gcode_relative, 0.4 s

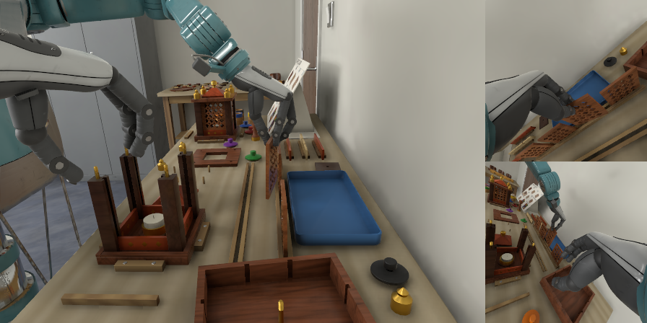R 423 -206 1058, 2 36 -93, 74 62 26, 47, tips 15 16 124, 24 78 126, 6 78 126. L 593 87 986, 4 0 -100, -100 -2 -4, 1, tips 14 -37 124, 23 -51 126, 6 -55 125. Base. Camera 590 -494 1153, -9 94 -34, 100 8 -5

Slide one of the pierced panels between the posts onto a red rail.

T1 G91 G1 X0.0 Y0.0 Z0.0 A0.0 B0.0 C0.0 S47.3
T2 G91 G1 X-63.4 Y-31.6 Z53.6 A-0.9 B0.3 C3.3 S0.0
T2 M100 (thumb) 1.6 -0.6 0.5
T2 M100 (middle) 0.5 1.1 0.2
